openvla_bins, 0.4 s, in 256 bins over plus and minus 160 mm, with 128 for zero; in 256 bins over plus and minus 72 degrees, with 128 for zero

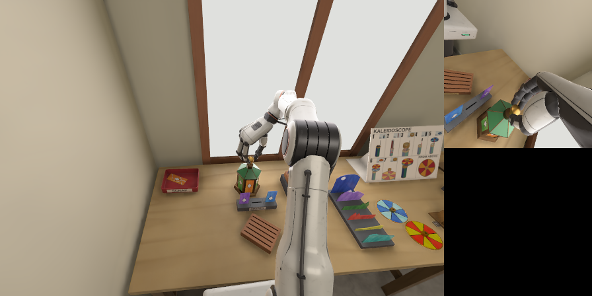R 136 46 878, -1 76 65, -94 21 -27, 21, tips 22 44 176, 34 86 178, 8 86 178, -14 61 80, -31 59 72. Base. Camera 819, 0 -77 -64

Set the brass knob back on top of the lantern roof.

125 128 128 128 128 128 10 128 130 127 128 127 127 128 127 128 128 128 128 128 128 128 128 128 128
